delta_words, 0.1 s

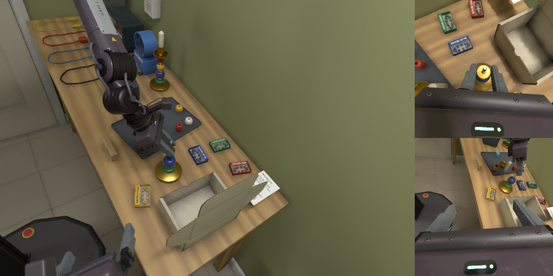R -117 502 152, -9 57 82, 85 -38 36, 110. L -12 582 462, 61 79 0, 1 0 -100, 27. Base. Camera 713, 13 74 66, 99 -17 0

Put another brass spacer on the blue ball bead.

R right 0 tipaway 0 L left 1 down 23 away 1 tipaway 0 close 5 B500500500
